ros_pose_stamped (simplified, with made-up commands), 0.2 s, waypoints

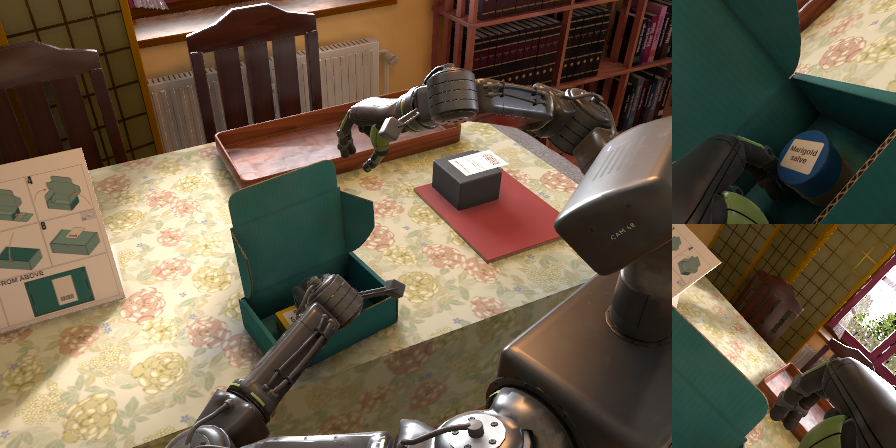R 524 -39 1050, 34 4 -94, 93 12 35, 28, tips 15 25 124, 24 68 126, 7 68 125, -10 40 66, -21 39 60. L 490 74 773, 17 -8 -98, -90 40 -19, 34, tips 14 -25 123, 23 -75 125, 6 -74 125, -10 -40 64, -22 -40 58. Base. Camera -143 529 1544, 64 -50 -58, -63 -77 -5
right_pose: {position: {x: 0.5244, y: -0.0394, z: 1.0501}, orientation: {x: 0.651, y: 0.738, z: 0.130, w: 0.118}}
right_gripper: {position: 0.0276}
right_thumb: {thumb_x: 0.0148, thumb_y: 0.0255, thumb_z: 0.1244}
right_index: {index_x: 0.0236, index_y: 0.0680, index_z: 0.1258}
right_middle: {middle_x: 0.0067, middle_y: 0.0680, middle_z: 0.1254}
right_ring: {ring_x: -0.0103, ring_y: 0.0404, ring_z: 0.0659}
right_little: {little_x: -0.0215, little_y: 0.0390, little_z: 0.0595}
left_pose: {position: {x: 0.4904, y: 0.0738, z: 0.7732}, orientation: {x: -0.543, y: 0.834, z: -0.082, w: 0.051}}
left_gripper: {position: 0.0343}
left_thumb: {thumb_x: 0.0141, thumb_y: -0.0252, thumb_z: 0.1234}
left_index: {index_x: 0.0232, index_y: -0.0746, index_z: 0.1250}
left_middle: {middle_x: 0.0063, middle_y: -0.0744, middle_z: 0.1251}
left_ring: {ring_x: -0.0097, ring_y: -0.0402, ring_z: 0.0641}
left_little: {little_x: -0.0216, little_y: -0.0397, little_z: 0.0578}
base: {forward: 0.0000, left: 0.0000, turn_left: 0.000}

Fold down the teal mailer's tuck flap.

right_pose: {position: {x: 0.5540, y: -0.0049, z: 1.0583}, orientation: {x: 0.683, y: 0.706, z: 0.134, w: 0.132}}
right_gripper: {position: 0.0279}
right_thumb: {thumb_x: 0.0149, thumb_y: 0.0255, thumb_z: 0.1244}
right_index: {index_x: 0.0240, index_y: 0.0687, index_z: 0.1254}
right_middle: {middle_x: 0.0061, middle_y: 0.0687, middle_z: 0.1254}
right_ring: {ring_x: -0.0104, ring_y: 0.0397, ring_z: 0.0664}
right_little: {little_x: -0.0206, little_y: 0.0386, little_z: 0.0598}
left_pose: {position: {x: 0.4890, y: 0.0744, z: 0.7602}, orientation: {x: -0.543, y: 0.835, z: -0.080, w: 0.049}}
left_gripper: {position: 0.0493}
left_thumb: {thumb_x: 0.0180, thumb_y: -0.0097, thumb_z: 0.1254}
left_index: {index_x: 0.0232, index_y: -0.0741, index_z: 0.1250}
left_middle: {middle_x: 0.0063, middle_y: -0.0743, middle_z: 0.1258}
left_ring: {ring_x: -0.0098, ring_y: -0.0402, ring_z: 0.0654}
left_little: {little_x: -0.0214, little_y: -0.0397, little_z: 0.0580}
